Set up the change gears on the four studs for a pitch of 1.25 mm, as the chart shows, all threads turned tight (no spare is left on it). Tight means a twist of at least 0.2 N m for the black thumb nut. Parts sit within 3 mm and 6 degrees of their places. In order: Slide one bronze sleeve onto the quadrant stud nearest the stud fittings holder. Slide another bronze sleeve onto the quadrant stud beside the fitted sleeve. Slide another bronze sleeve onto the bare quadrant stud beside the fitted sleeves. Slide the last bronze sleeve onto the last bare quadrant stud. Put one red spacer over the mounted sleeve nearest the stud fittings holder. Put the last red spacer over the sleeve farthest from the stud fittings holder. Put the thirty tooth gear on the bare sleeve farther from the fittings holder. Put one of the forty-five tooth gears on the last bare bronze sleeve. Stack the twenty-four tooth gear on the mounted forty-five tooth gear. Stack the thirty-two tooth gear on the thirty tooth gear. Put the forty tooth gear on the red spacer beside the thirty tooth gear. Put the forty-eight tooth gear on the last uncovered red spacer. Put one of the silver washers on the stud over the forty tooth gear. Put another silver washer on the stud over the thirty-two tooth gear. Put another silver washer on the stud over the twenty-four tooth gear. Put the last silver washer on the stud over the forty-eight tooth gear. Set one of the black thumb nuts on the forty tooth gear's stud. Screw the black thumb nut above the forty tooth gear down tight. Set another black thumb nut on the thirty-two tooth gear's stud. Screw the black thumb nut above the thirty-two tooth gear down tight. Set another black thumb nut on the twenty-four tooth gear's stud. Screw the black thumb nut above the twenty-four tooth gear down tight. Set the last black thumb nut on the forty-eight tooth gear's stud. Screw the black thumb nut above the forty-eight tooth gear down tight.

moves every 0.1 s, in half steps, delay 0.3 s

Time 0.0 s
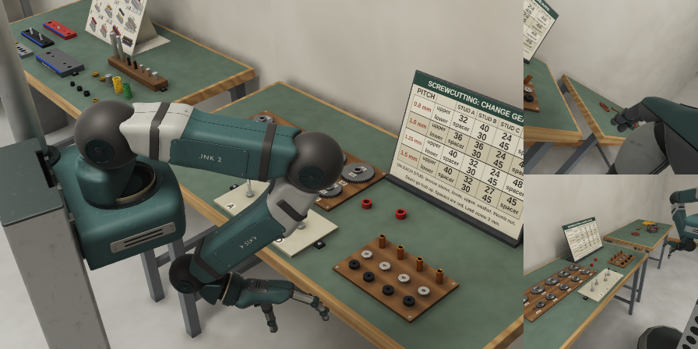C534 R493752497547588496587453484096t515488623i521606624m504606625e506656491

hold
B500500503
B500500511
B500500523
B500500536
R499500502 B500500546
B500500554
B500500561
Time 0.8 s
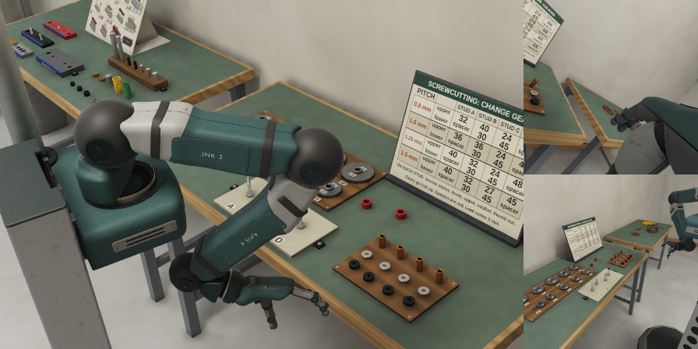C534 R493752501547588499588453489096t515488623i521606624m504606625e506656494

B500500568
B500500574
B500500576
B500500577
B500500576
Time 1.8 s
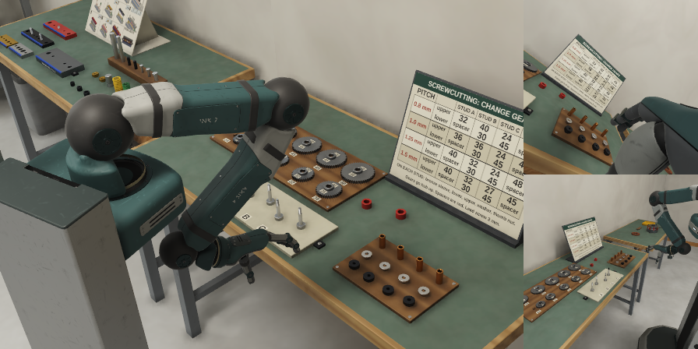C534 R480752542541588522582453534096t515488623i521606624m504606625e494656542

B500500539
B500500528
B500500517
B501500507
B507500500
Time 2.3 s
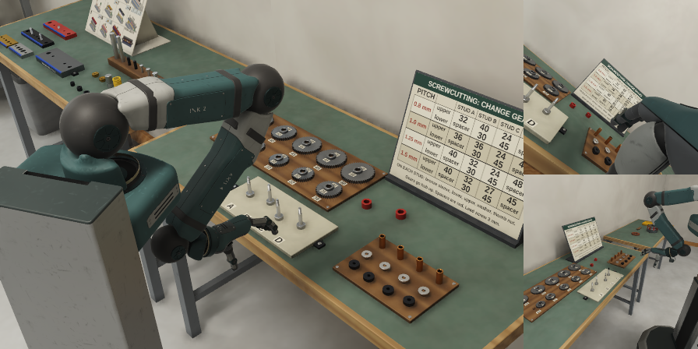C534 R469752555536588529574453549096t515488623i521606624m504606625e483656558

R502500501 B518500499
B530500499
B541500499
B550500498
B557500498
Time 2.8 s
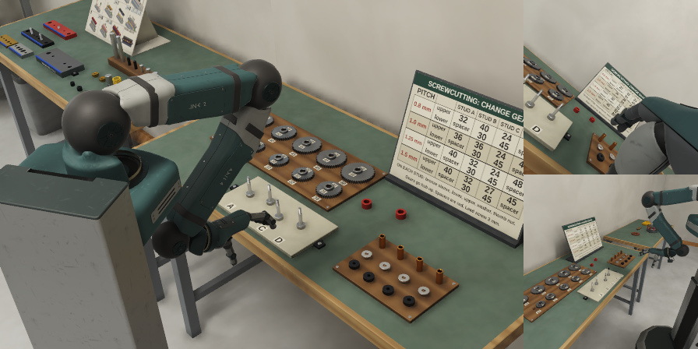C534 R470752560536588530573453550096t515488623i521606624m504606625e482656564

R500500500 B562500498
B564500498
B564500498
B561500499
B556500499
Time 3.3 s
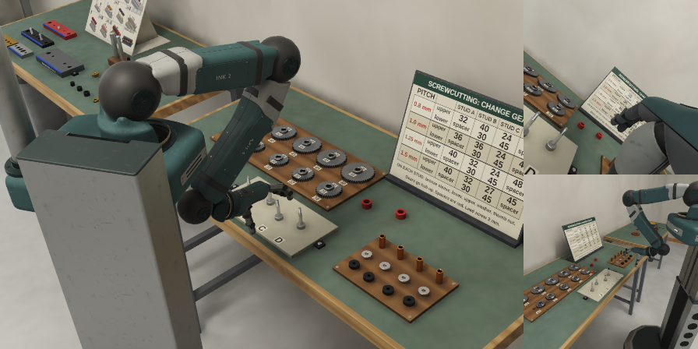C534 R481752588536588530573453550096t515488623i521606624m504606625e493656590

B550500499
B542500499
B531500499
B519500499
hold
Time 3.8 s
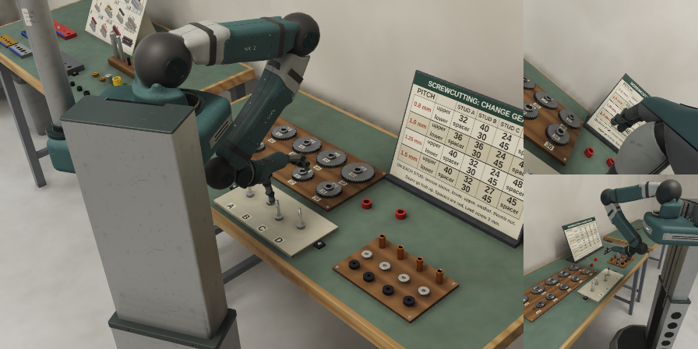C534 R492752617536588530573453549096t515488623i521606624m504606625e504656619

hold
hold
hold
hold
hold
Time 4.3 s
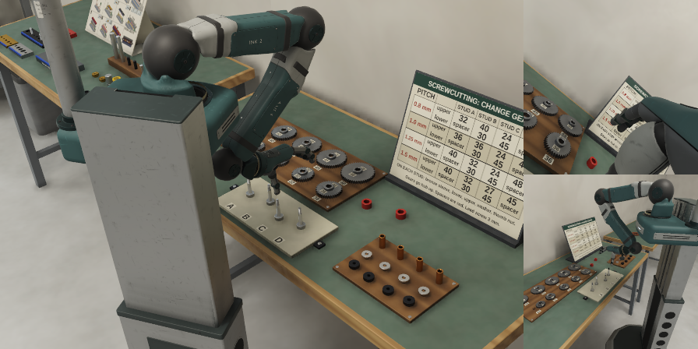C534 R495752623536588530574453549096t515488623i521606624m504606625e508656628

hold
hold
hold
Ri501500500m501500500
Ri502500500m502500500
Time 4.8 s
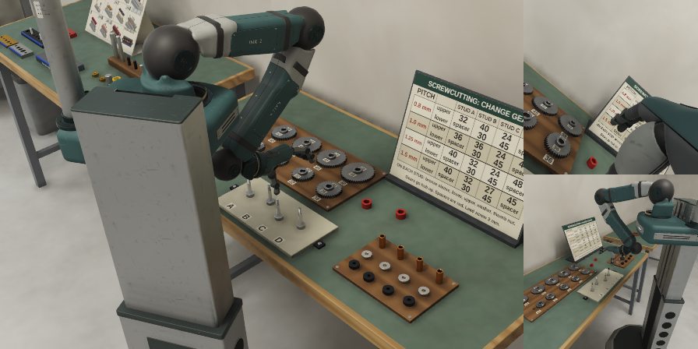C534 R495752623536588530573453549096t515488623i521606624m504606625e508656628

Ri502500500
hold
hold
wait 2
R516506490498506504500t500505501i501493501m500494500
R537514480494514508500t500511501i501485501m500488500
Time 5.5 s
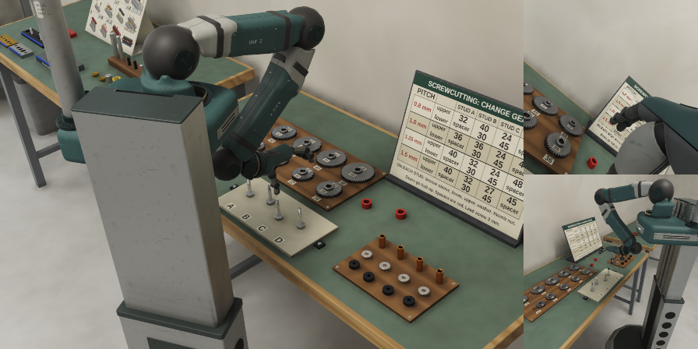C534 R495752623536588530573453549096t515488623i523606624m506606625e508656628

R558522469492522512500t500514501i500486501m500488500
R574526459490528515500t500513500i500489500m500488500
R581530453489528517500t500512500i500489500m500488500
R585532451488528519500t500512500i500489500m501488500
R588532450490526520500t500513500i500489500m501488500
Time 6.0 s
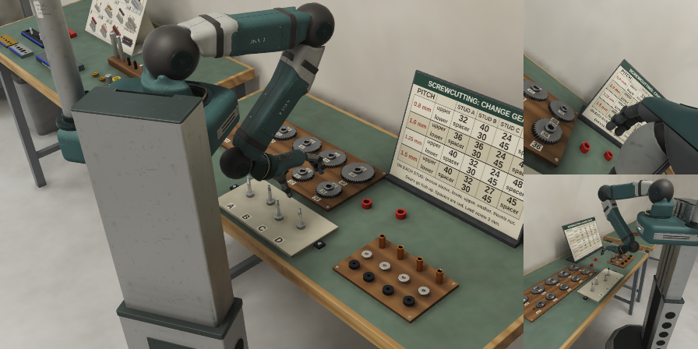C534 R504756618533592521582461541078t515500624i524591626m506594625e513652621

R586530449490524520500t500511500i500488500m500488500
R587530447492522521500t500510500i500495500m500489500
R587530447493520519500t500502500i500495500m500495500
R583530450493516519500t500502500m500497500
R580530452495514520500
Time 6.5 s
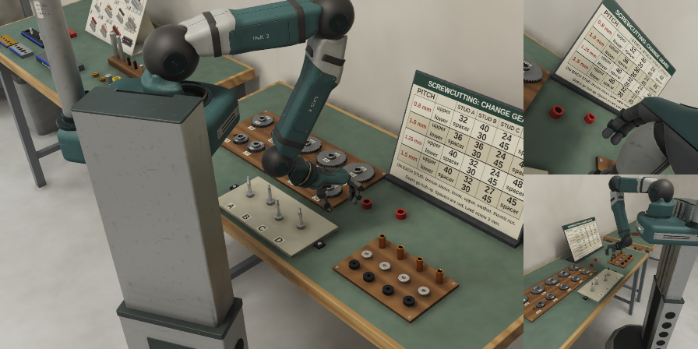C534 R527766604519598507595480522042t515518624i524573626m506576625e522639601

R562522461496512516500t500509499i499494499m500494499
R541514471497508510500t500503499i500498499m500498499
R520506483t500501500i500501500m500501500
R505502494
Rm500501501
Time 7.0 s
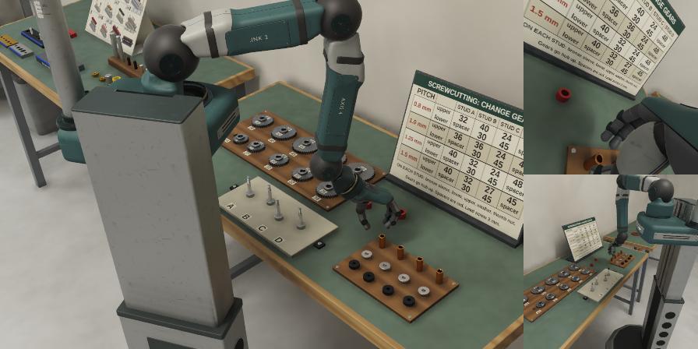C534 R546773592503600501600497509029t515525624i523568625m507569625e524634587

hold
hold
R500518500
R500536500499500502500
R500542500
R500536500
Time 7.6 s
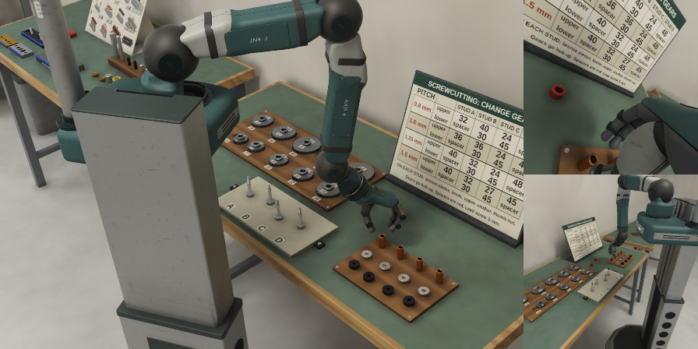C534 R547774591503600500600497508032t515523624i524570625m507570626e524634585

R500520500
hold
R500500500
Rt500505500i500495500m500494500
hold
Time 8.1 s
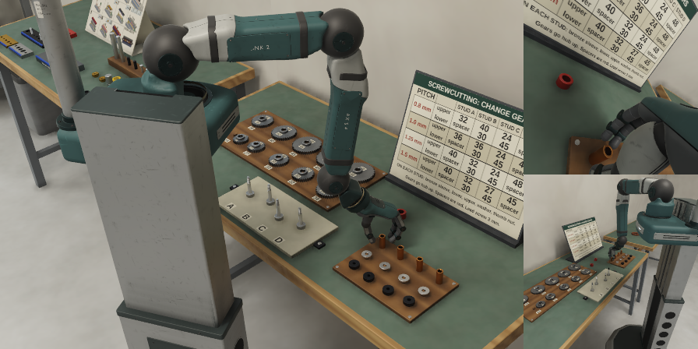C534 R548782591502600500600498508032t515523624i524570625m507570626e525642585

Rt500505500i500494500m500494500
Rt500504500i500494500m500494500
Rt500504500i500494500m500494500
Rt500504500i500494500m500494500
Rt500504500i500494500m500494500
Rt500504500i500494500m500494500
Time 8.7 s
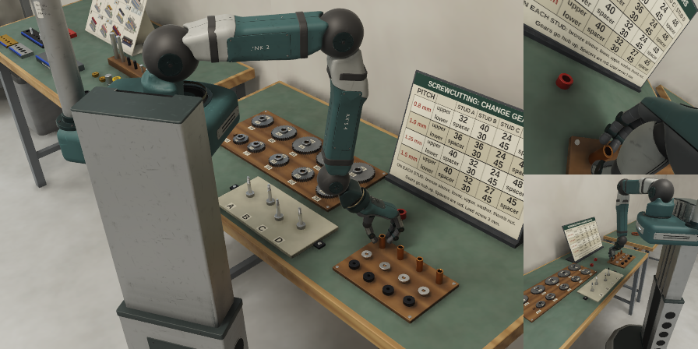C534 R548783591502600500600498508019t515529624i524564626m507563626e525642585

Rt500501500i500498499m500498499
Rt501508497i499496498m500496497
Rt501516495i498494497m499494496
Rt502521492i498491496m499491495
Rt502519493
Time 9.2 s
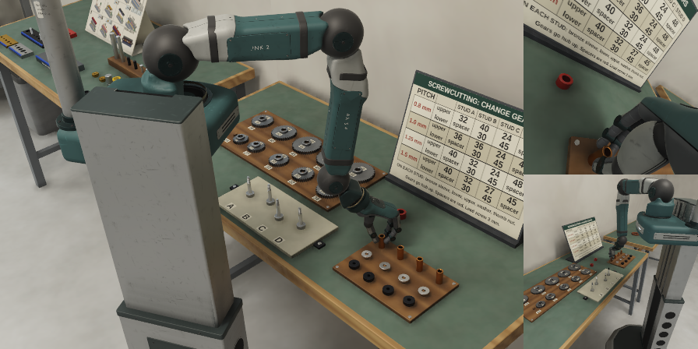C534 R548782591502600500600498508010t515532625i524557626m507556626e525642585

Ri498490497
Rt501518494m499491496
hold
hold
R500484500
